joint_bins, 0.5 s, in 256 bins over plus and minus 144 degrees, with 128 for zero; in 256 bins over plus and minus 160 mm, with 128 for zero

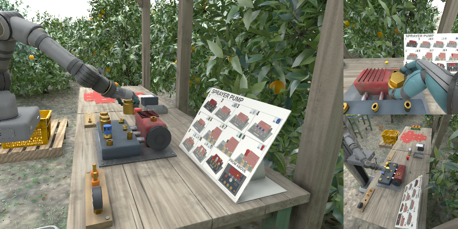R joints 54 36 20 92 62 41 -48, 560 -187 202, 26 66 -71, 93 -37 0, 37, tips 13 14 104, 20 62 105, 5 63 105. Torso joints 588. Base. Camera 396 -1092 412, 35 90 -27, 93 -36 3

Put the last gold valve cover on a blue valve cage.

138 118 133 151 154 121 106 70 126 128 128 128 128 128 128 128 128 128 128 128 128
